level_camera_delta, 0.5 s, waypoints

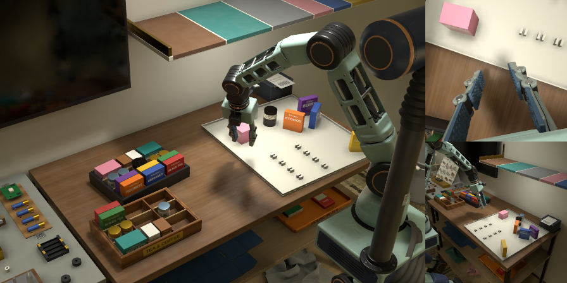R 126 1039 1549, 14 93 35, 92 1 -39, 47. Base. Camera 1163, 1 56 83, 100 -3 0

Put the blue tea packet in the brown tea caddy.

R632492649483499507500
